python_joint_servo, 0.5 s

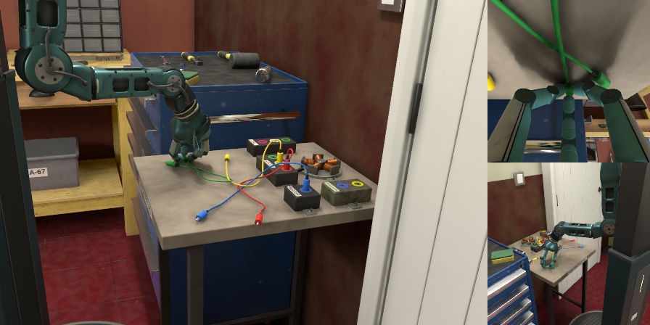R joints -30 -13 100 -2 -52 -124, 300 213 819, -13 51 -85, -94 19 27, 11, tips 0 -14 152, 13 8 152, -10 6 151. Torso joints 790. Base. Camera 338 -949 1246, 9 93 -36, 100 -9 3
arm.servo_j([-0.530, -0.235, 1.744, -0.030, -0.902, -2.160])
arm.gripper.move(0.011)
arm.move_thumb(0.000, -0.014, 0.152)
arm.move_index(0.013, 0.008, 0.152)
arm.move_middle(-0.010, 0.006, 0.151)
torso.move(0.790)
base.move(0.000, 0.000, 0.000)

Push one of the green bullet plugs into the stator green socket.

arm.servo_j([-0.556, -0.237, 1.837, -0.073, -0.989, -2.163])
arm.gripper.move(0.007)
arm.move_thumb(0.000, -0.012, 0.151)
arm.move_index(0.011, 0.006, 0.151)
